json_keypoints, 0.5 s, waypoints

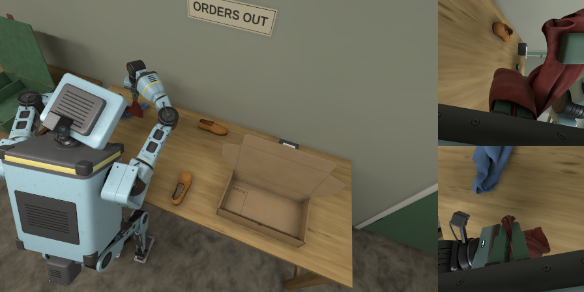R 590 -39 246, 0 29 -96, 16 -95 -28, 6. L 536 -72 185, 16 -94 -29, -24 -32 92, 4. Base. Camera -269 -641 1071, 60 6 -79, 19 -98 6
{"right": {"points": [589.4, -73.7, 361.3, 587.6, -27.0, 250.1, 591.9, -51.5, 242.7]}, "left": {"points": [516.4, 40.9, 219.2, 533.2, -76.2, 195.8, 538.8, -68.6, 174.0]}, "base": [0.0, 0.0, 0.000]}

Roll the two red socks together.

{"right": {"points": [584.4, -69.8, 367.7, 580.8, -25.9, 255.5, 585.4, -46.9, 249.3]}, "left": {"points": [512.0, 40.4, 226.3, 530.8, -75.8, 200.9, 541.2, -68.9, 184.9]}, "base": [-0.7, -0.1, 0.000]}
